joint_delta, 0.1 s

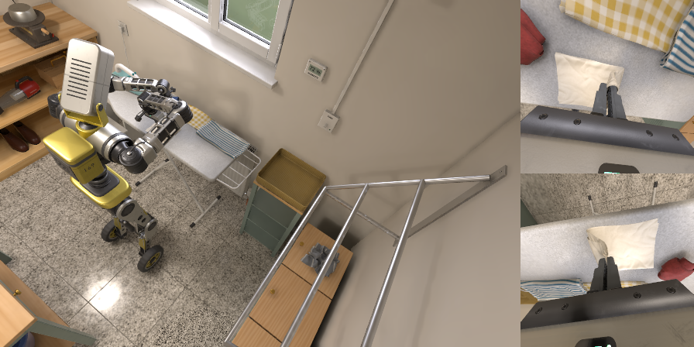R joints 102 0 -111 94 -92 75 -91, 412 43 979, 22 -11 -97, -6 99 -13, 3. L joints 74 21 -75 82 -104 89 62, 501 49 978, 4 -13 -99, 6 -99 13, 5. Torso joints 477. Base. Camera -334 -902 2195, 56 21 -80, 55 -81 18

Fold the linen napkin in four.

R480434499429506515492497 L481555509530505481478498 B500500500
